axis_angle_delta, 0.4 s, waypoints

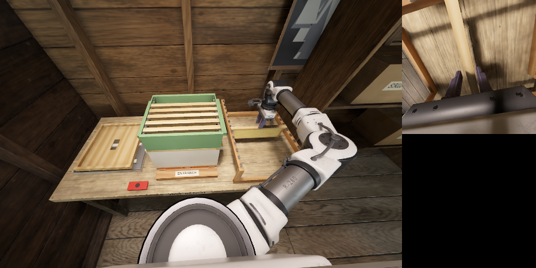R 769 -363 197, -1 0 -100, 100 0 -1, 32. Base. Camera 248 -4 733, 65 -4 -76, -5 -100 0

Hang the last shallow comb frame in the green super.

position: 0.0 -0.5 -3.0; rotation: -0.94 -0.31 0.13 0.2
base: 0.0 0.0 0.0
